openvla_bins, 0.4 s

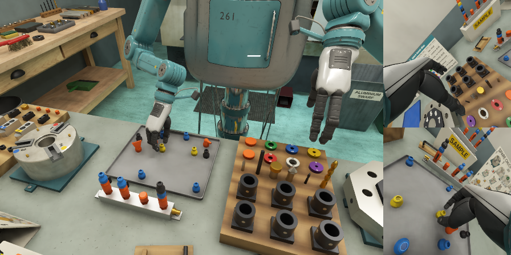R -97 52 726, 2 77 63, -52 55 -65, 14, tips 15 27 124, 16 68 126, 6 43 74. L 251 -20 465, 2 77 63, 28 -61 74, 96, tips 15 12 123, 21 -106 124, 4 -106 125. Base. Camera 533, -2 -77 -63

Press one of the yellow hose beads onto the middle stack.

128 132 131 128 128 128 7 128 132 128 128 121 128 128 128 128 128 128 128 128 128 128 255 128 128 128 128 128 128 128 128 128 128 128 128
